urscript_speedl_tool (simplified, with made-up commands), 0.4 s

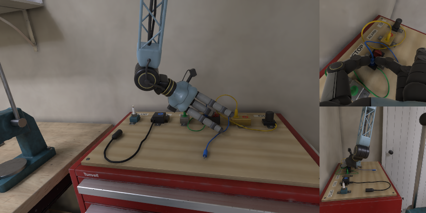R 160 269 678, 76 61 22, 28 0 -96, 9, tips 0 -18 157, 30 119 162, 0 15 160, -30 114 166. Camera 315, -3 33 95, 100 9 0

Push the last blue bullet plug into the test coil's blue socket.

speedl(in_tool([0.017, 0.003, -0.056, 0.00, 0.00, 0.00]), a=5)
rq_move(223)
set_thumb([0.000, -0.007, 0.002])
set_index([0.000, 0.008, -0.007])
set_middle([0.000, 0.005, 0.001])
set_ring([0.000, 0.011, -0.009])
